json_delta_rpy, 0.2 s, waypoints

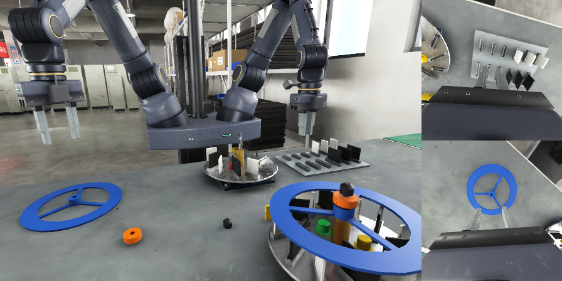R 401 -416 172, 0 0 -100, -61 79 0, 46. L 369 260 110, 0 0 -100, -13 99 0, 19. Base. Camera 975 -228 296, -92 26 -28, 28 96 -3

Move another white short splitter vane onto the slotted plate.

{"right": {"position": {"x": -0.1, "y": 0.1, "z": 0.1}, "rotation": {"roll": -0.1, "pitch": 0.0, "yaw": 0.0}}, "left": {"position": {"x": -25.6, "y": 56.5, "z": -0.5}, "rotation": {"roll": 0.0, "pitch": 0.1, "yaw": -6.0}}}
